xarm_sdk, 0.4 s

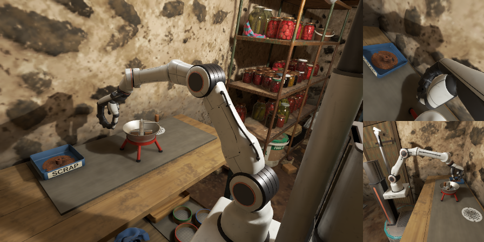R 813 -107 169, 1 -1 -100, 99 10 1, 22, tips 22 45 176, 33 87 178, 9 90 178, -15 61 80, -31 59 72. Base. Camera -15 600 662, 46 -80 -39, -85 -53 8
arm.set_servo_cartesian([812.9, -106.6, 168.7, 179.5, 0.9, 95.7])
arm.set_gripper_position(138)
arm.move_thumb(21.8, 45.1, 175.9)
arm.move_index(33.2, 87.2, 177.7)
arm.move_middle(9.1, 89.6, 177.8)
arm.move_ring(-14.5, 60.9, 79.7)
arm.move_little(-31.3, 59.3, 72.4)
base.move(0.0, 0.0, 0.0)

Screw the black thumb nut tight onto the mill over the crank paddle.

arm.set_servo_cartesian([768.9, -149.2, 240.0, 180.0, 0.6, 104.1])
arm.set_gripper_position(48)
arm.move_thumb(22.6, 56.8, 172.9)
arm.move_index(32.2, 81.8, 176.2)
arm.move_middle(8.8, 83.6, 175.4)
arm.move_ring(-14.7, 61.1, 79.5)
arm.move_little(-30.7, 59.3, 72.3)
base.move(-0.1, 0.1, 0.0)
